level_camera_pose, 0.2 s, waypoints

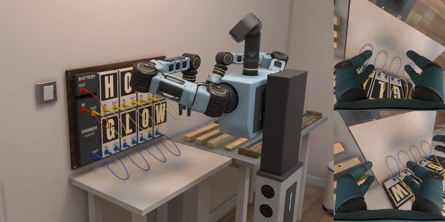R 205 460 1854, -36 90 -26, -73 -45 -52, 70, tips 19 -43 129, 19 43 129, -19 43 129, -19 -43 130. L 93 463 1674, -5 100 2, -24 1 -97, 70, tips 19 43 129, 19 -43 129, -19 -43 129, -19 43 129. Base. Camera 741, 0 27 96, 100 -1 0
R551615713464590474427455448070t500500500i500500500m500500500r500500500 L523616668495600502476501403070t500500500i500500500m500500500r500500500 B500500500

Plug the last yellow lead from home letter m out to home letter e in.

done
